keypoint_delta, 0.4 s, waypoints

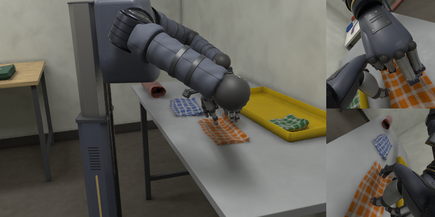R 175 469 1266, 25 96 10, -21 -5 98, 66, tips 15 6 124, 23 87 125, 6 87 125, -10 40 66, -21 39 60. L 248 469 1282, 7 100 0, -20 1 98, 65, tips 15 -7 124, 24 -87 125, 6 -87 125, -10 -40 66, -21 -39 59. Base. Camera 530, -1 32 95, 100 4 0

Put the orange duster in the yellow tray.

R500515506498499506506499490t500505500i500494500m500495500r500500500l500500500 L501514503504501492496501508t500495500i500505500m500505500r500500500l500500500 B500500500
